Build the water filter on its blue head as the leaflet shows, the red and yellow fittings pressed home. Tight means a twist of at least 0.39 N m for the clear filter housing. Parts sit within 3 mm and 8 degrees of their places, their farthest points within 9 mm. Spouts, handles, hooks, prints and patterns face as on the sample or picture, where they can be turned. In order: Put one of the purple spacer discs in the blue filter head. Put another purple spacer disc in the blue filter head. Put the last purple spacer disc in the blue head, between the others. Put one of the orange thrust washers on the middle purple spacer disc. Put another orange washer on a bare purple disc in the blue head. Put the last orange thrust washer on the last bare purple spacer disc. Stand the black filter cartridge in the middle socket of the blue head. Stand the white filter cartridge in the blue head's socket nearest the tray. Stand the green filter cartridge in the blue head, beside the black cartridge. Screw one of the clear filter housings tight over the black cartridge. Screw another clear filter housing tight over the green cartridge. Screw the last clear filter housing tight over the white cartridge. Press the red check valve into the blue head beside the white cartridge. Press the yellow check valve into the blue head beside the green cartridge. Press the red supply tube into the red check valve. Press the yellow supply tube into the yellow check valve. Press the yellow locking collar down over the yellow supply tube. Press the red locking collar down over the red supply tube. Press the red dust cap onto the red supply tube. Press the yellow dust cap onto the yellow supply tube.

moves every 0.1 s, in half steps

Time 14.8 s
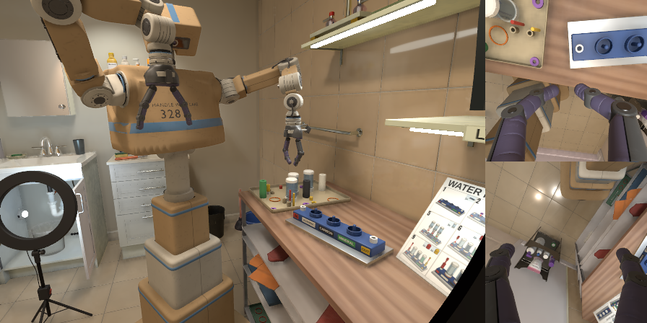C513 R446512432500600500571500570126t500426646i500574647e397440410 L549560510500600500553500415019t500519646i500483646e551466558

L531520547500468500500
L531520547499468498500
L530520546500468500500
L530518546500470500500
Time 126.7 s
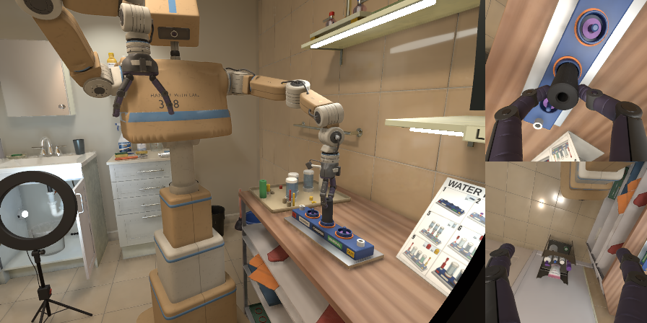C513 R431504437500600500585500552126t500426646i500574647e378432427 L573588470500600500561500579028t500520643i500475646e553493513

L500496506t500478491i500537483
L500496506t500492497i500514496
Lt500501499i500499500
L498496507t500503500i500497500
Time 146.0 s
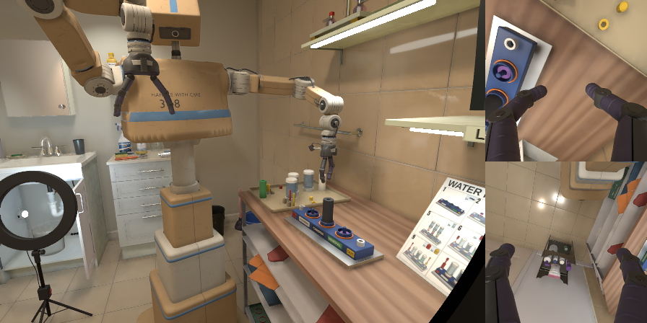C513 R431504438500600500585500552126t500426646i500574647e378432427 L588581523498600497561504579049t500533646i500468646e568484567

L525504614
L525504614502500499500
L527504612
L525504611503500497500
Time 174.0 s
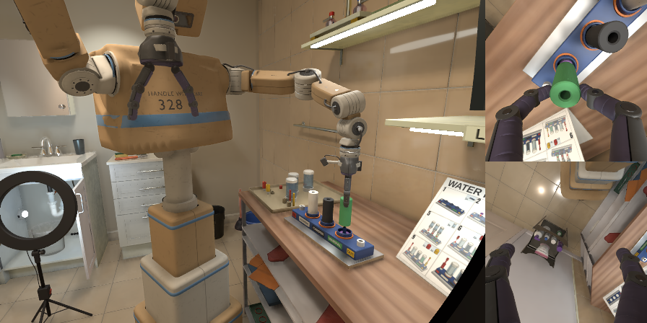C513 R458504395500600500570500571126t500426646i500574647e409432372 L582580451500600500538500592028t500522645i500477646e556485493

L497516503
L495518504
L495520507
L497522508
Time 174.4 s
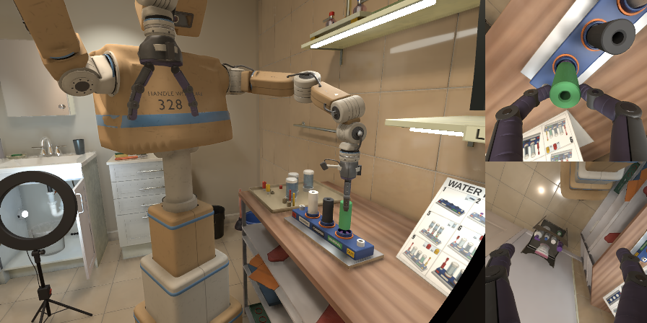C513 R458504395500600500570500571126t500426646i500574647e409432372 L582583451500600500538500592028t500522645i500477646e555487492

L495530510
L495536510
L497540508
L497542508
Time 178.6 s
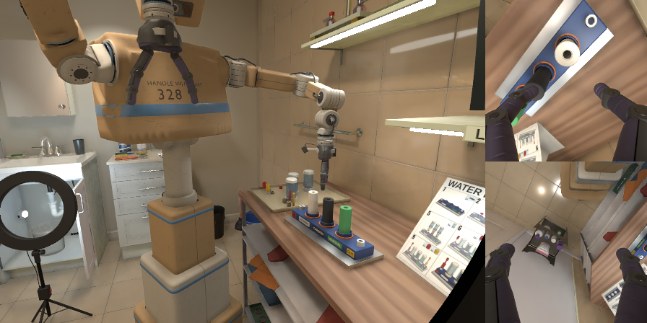C513 R458497395500600500570500571126t500426646i500574647e409425372 L573575488501600500538500592070t500544646i500457647e563484536

L472496607
L472496607
L472496610
L472496607
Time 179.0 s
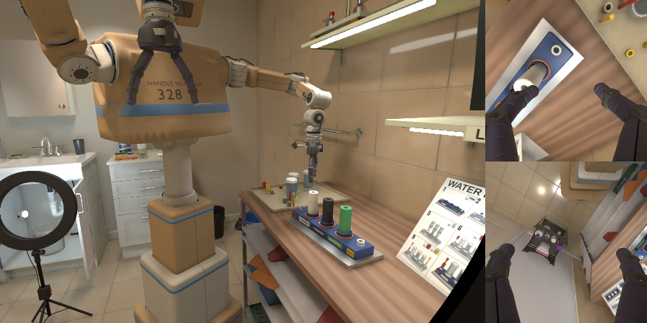C513 R458497395500600500570500571126t500426646i500574647e409425372 L568575510500600500538500592070t500544646i500457647e557481557

L472498610
L473500609
L473504609
L472506610
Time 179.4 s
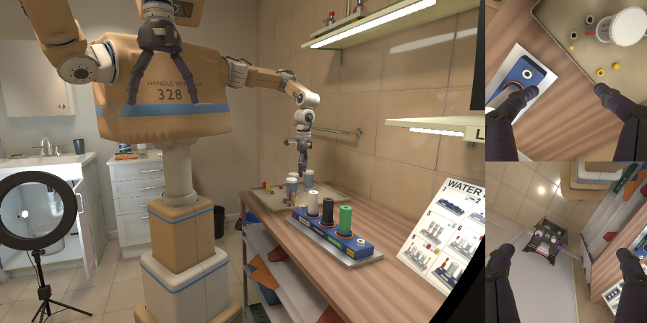C513 R458497395500600500570500571126t500426646i500574647e409425372 L563575532500600500538500592070t500544646i500457647e546475574

L472510610
L473514609
L475524596e460478533
L478534581e475492520
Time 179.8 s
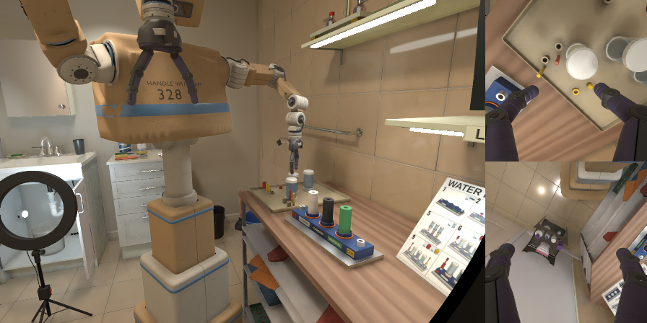C513 R458497395500600500570500571126t500426646i500574647e409425372 L558579554500600500538500592070t500544646i500457647e536468584

L487534549
L493528522
L495516504500500500500
hold
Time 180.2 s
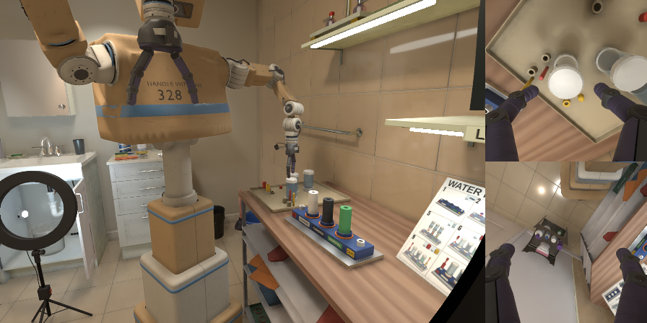C513 R459497395500600500570500571126t500426646i500574647e409425372 L556585561500600500538500592070t500544646i500457647e535469584

hold
hold
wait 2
L497498497
hold
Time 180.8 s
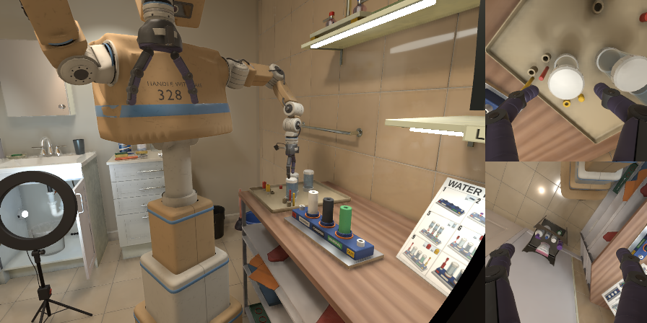C513 R458497395500600500570500571126t500426646i500574647e409425372 L556586561500600500538500592070t500544646i500457647e535470584

hold
hold
L500508500
L503518500
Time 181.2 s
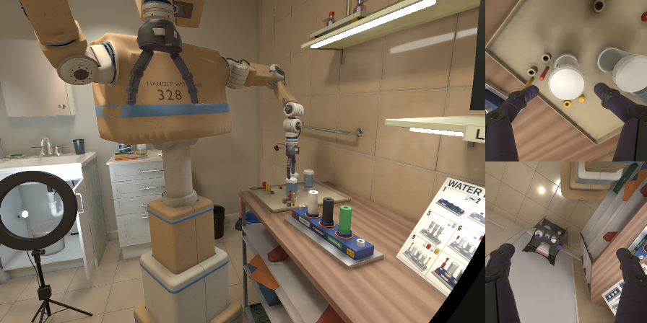C513 R458497395500600500570500571126t500426646i500574647e409425372 L557587560500600500538500592070t500544646i500457647e536470584

L503526500
L500524500
L497514500
hold
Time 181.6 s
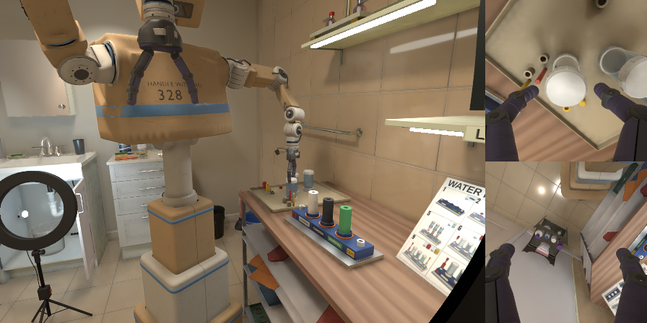C513 R458497395500600500570500571126t500426646i500574647e409425372 L557592560500600500538500592070t500544646i500457647e539473581

hold
hold
L499502498
L499506498
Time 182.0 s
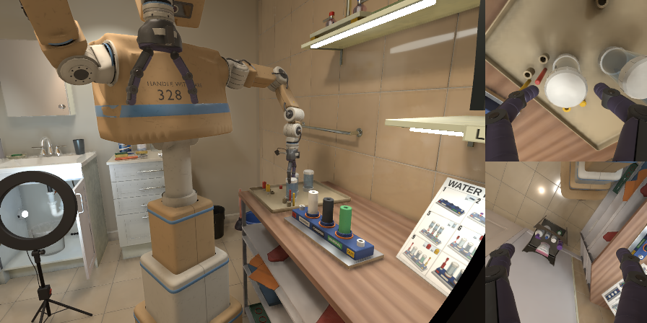C513 R458497395500600500570500571126t500426646i500574647e409425372 L557592560500600500538500592070t500544646i500457647e539473581

L499508498
L497506500
L496504501
hold
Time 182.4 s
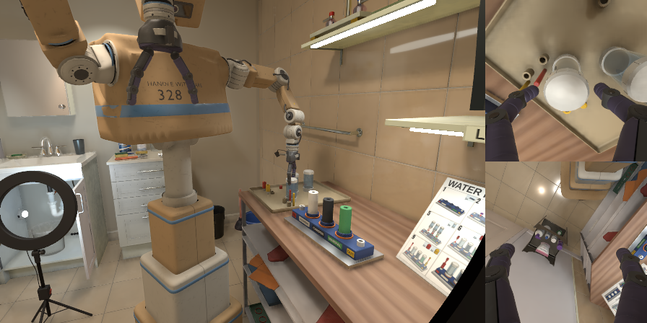C513 R458497395500600500570500571126t500426646i500574647e409425372 L557594560500600500538500592070t500544646i500457647e540474580

hold
Lt500495500i500505500
hold
Lt500495500
Lt500495500i500505500
Lt500495500i500505500
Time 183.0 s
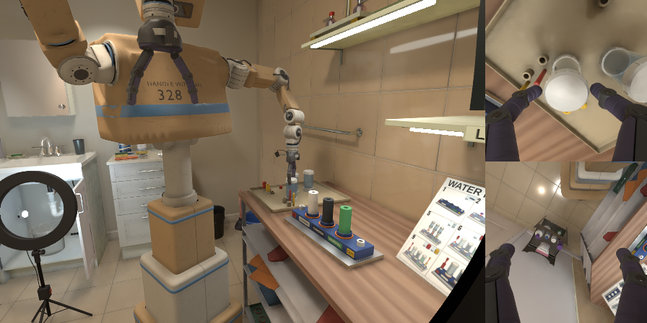C513 R458497395500600500570500571126t500426646i500574647e409425372 L557594560500600500538500592060t500538646i500462647e540474580

Lt500495500i500505500
Lt500495500i500505500
Lt500501500i500505500
Lt500488498i500518496
Lt500476493i500536487
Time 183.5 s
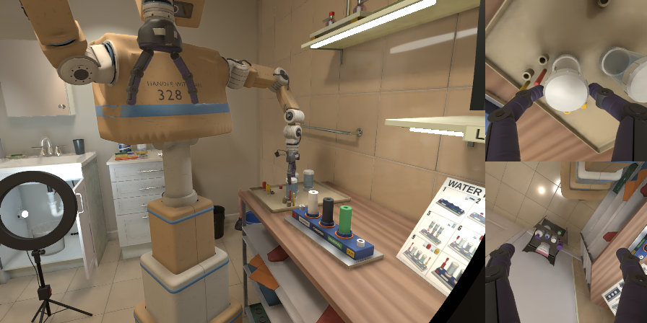C513 R458497395500600500570500571126t500426646i500574647e409425372 L557594560500600500538500592052t500535646i500467647e540474580

L498496501t500464487i500547478
L497490500
L497482500t500465486i500547477
L497470500
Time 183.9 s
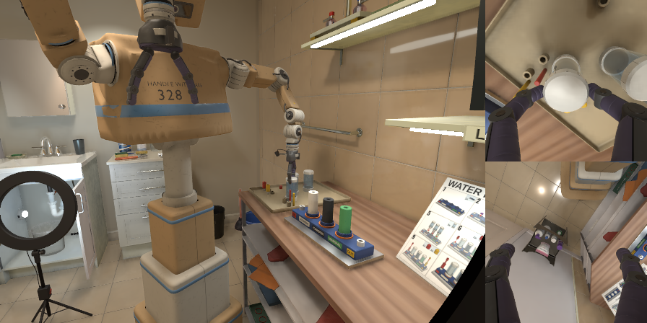C513 R458497395500600500570500571126t500426646i500574647e409425372 L557593560500600500538500592048t500533645i500468646e540473581

L497462500i500548477
L497464500
L497474500
hold
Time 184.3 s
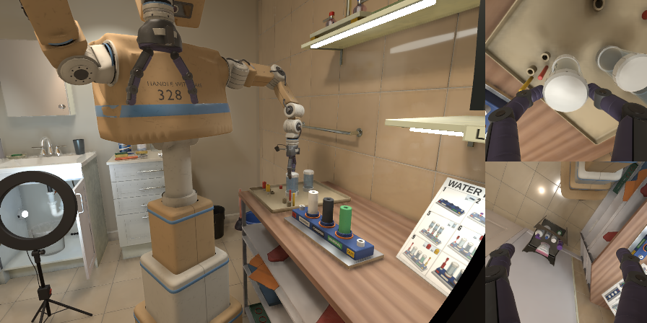C513 R458497395500600500570500571126t500426646i500574647e409425372 L557587560500600500538500592048t500532645i500468646e537470583

L499494498
hold
hold
L502484499500498500500
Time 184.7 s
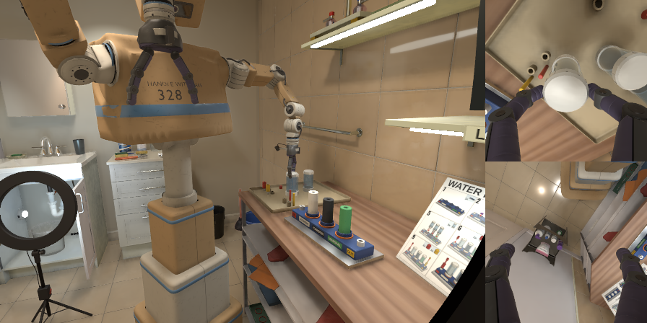C513 R458497395500600500570500571126t500426646i500574647e409425372 L557586560500600500538500592048t500532645i500468646e536470583

L510472496500494500500
L531460486500486500500
L550454472500478500500
L560452450500472500500
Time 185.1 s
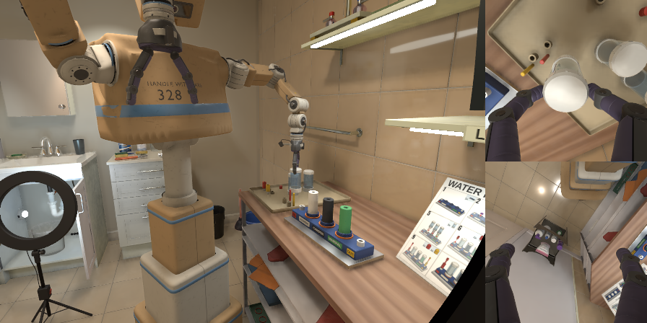C513 R458497395500600500570500571126t500426646i500574647e409425372 L563580557500600499530501595048t500532645i500468646e536469583

L558452430502468499500
L547454414502468499500
L534456406500468500500
L522458404500466500500
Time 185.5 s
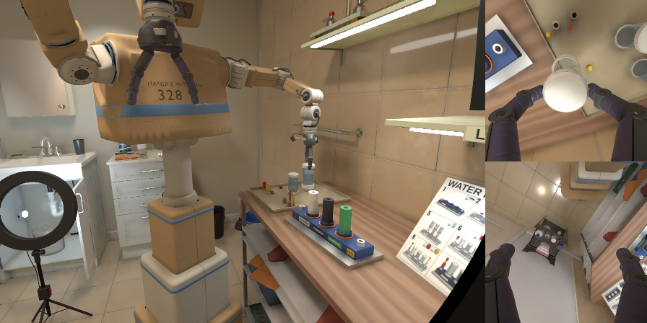C513 R459497395500600500570500571126t500426646i500574647e409425372 L574571541500600500507500600048t500532645i500468646e544473576

L515458402500466500500
L508458397500466500500
L504458398500466500500e548504431
L498456395500466500500
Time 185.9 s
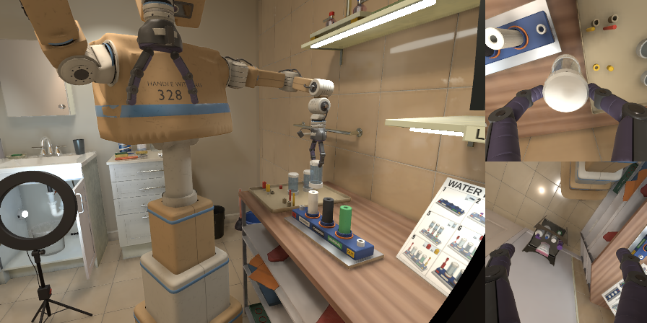C513 R458497395500600500570500571126t500426646i500574647e409425372 L577563520500600500483500599048t500532645i500468646e553476564

L497456399500466500500e540488422
L491460399500466500500e540478415
L491458399500466500500e533466410
L489458400500466500500e526458408
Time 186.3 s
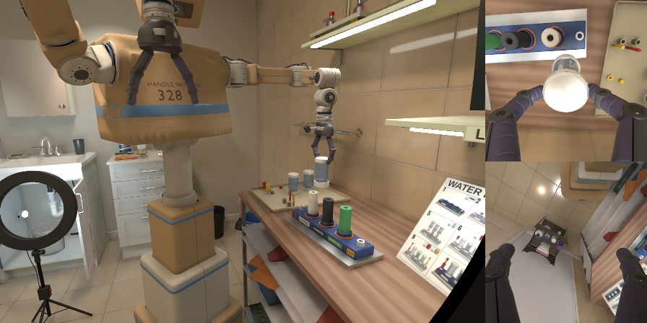C513 R458497395500600500570500571126t500426646i500574647e409425372 L576555499500600500461500592048t500532645i500468646e561472547

L488458396498466501500e519452403
L485466398498466501500e511452403
L484476400499466498500e502454397
L486500417499472498500e497470412
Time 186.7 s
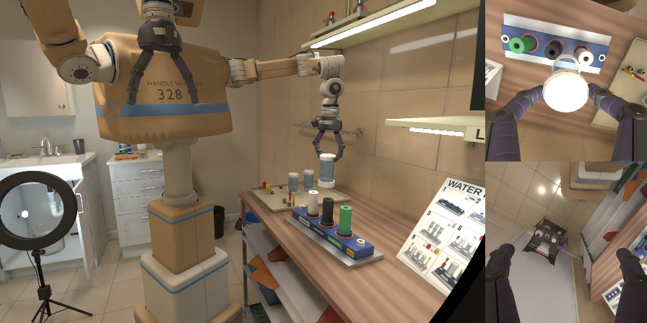C513 R458497395500600500570500571126t500426646i500574647e409425372 L574549478500600500439500579048t500532645i500468646e564462527

L488520441500480500500e495490427
L494528468500488500500e497500457
L495526488497494500500
L497514500
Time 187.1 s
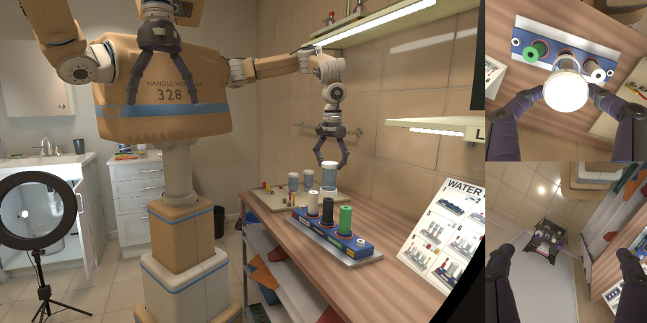C513 R458497395500600500570500571126t500426646i500574647e409425372 L573554470500600500431500573048t500532645i500468646e563461517

hold
hold
hold
L498502501502500499500
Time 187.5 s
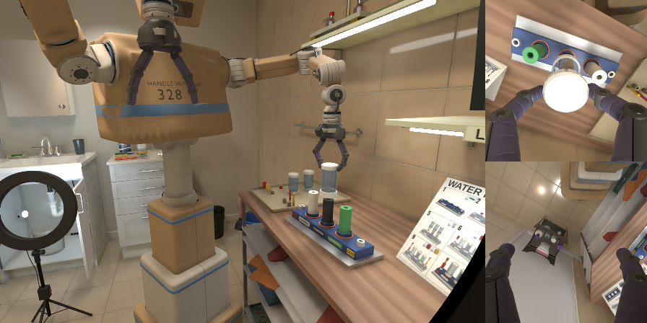C513 R458497395500600500570500571126t500426646i500574647e409425372 L573555470500600499431500573048t500532645i500468646e563462518

L501508504
L500514503502500499500
L497516503
L496518501
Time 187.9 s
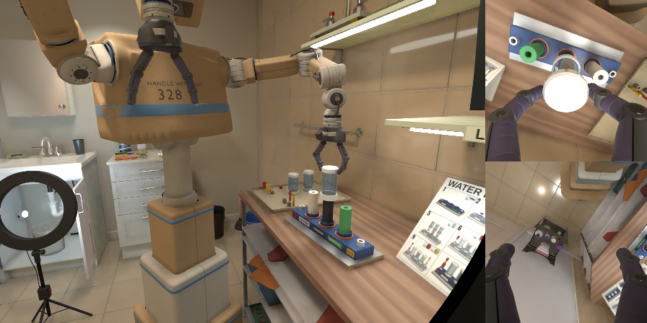C513 R458497395500600500570500571126t500426646i500574647e409425372 L574558470500600500431500573048t500532645i500468646e563464517

L496520501
L497524500
L498528501
L498532501
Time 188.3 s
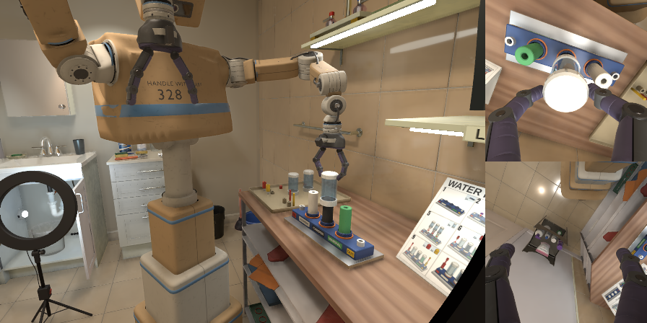C513 R458497395500600500570500571126t500426646i500574647e409425372 L574564470500600500431500573048t500532645i500468646e563467516

L496532501
L496530501
L496530501
L498530501
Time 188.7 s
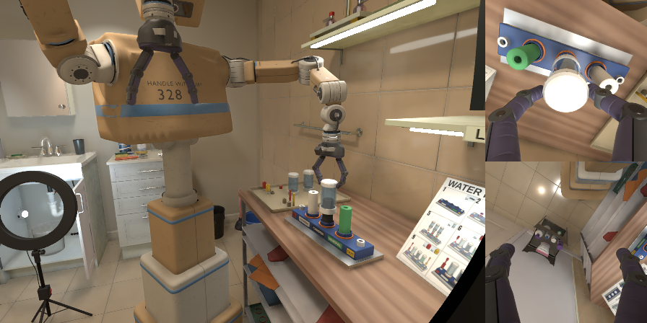C513 R458497395500600500570500571126t500426646i500574647e409425372 L573571470500600500431500573048t500532645i500468646e563472515

L498530501
L498528501
L496526501
L496518501
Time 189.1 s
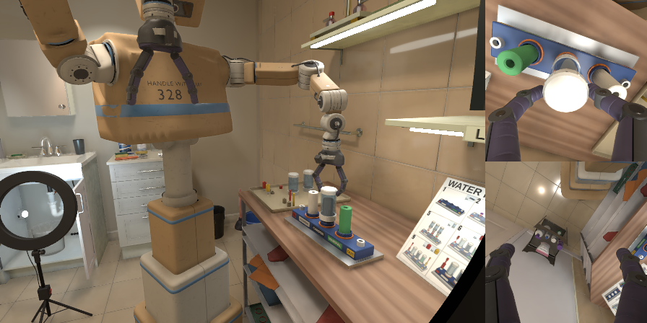C513 R458497395500600500570500571126t500426646i500574647e409425372 L574578470500600500431500573048t500532645i500468646e563476513

L497512500
L497504500
hold
hold
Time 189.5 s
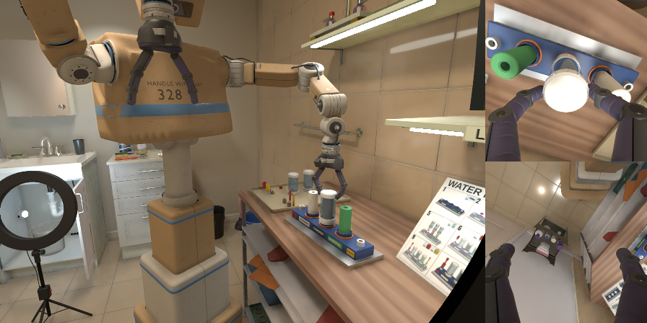C513 R458497395500600500570500571126t500426646i500574647e409425372 L574580470500600500431500573048t500532645i500468646e563477513

hold
hold
L498496501500530500500e500488484
L498496501500564500500
L498496501500592500500e499494490
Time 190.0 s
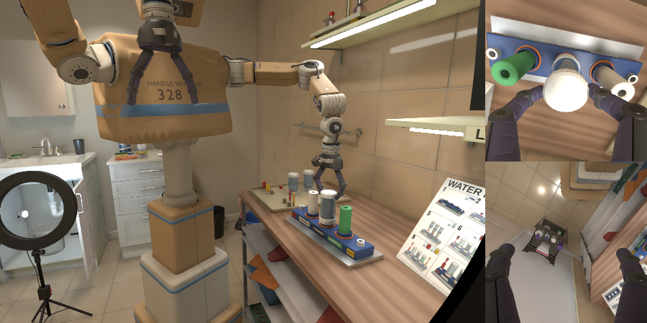C513 R458497395500600500570500571126t500426646i500574647e409425372 L574580470500600500448500585048t500532645i500468646e563475512

L497496503501602502500
L497496503503612500500e498502491
L497496503502612499500e500508494
L497496503500612500500
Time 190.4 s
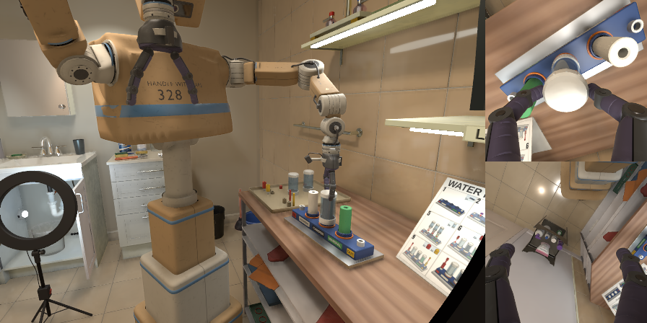C513 R458497395500600500570500571126t500426646i500574647e409425372 L574580470500600500520500598048t500532645i500467646e563476512

L497496503500612500500e501500492
L497496503502612499500
L498496501502612499500e498502494
L498496501503614500500
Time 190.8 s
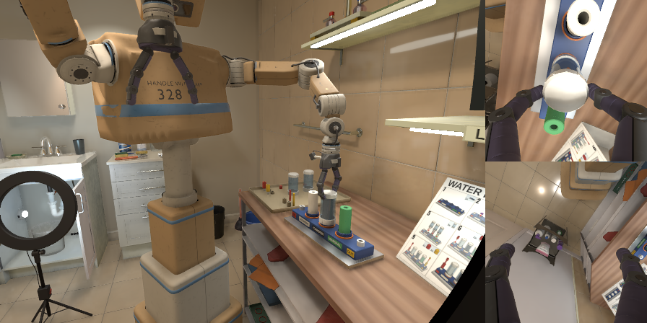C513 R458497395500600500570500571126t500426646i500574647e409425372 L574580470500600500584500555048t500532645i500467646e563475511

L500496503501614502500e499506493
L500496503500614500500e500508497
L500496503500614500500
L500496503502610499500e498504494
